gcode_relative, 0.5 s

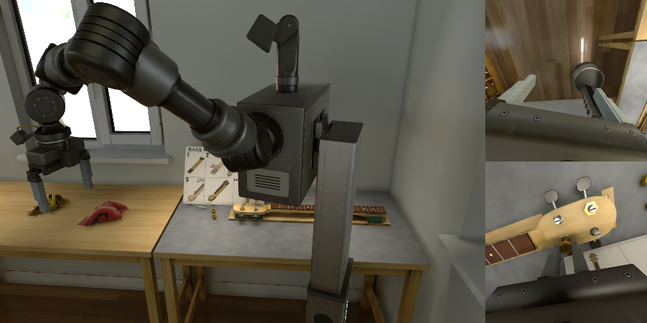R 312 -430 896, 0 0 -100, 98 20 0, 21. L 418 476 1332, 0 0 -100, 0 -100 0, 110. Base. Camera -228 969 1692, 37 -85 -38, -92 -39 -2

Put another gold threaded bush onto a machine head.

T1 G91 G1 X-1.0 Y-1.1 Z-21.7 A0.0 B0.0 C0.0 S0.0
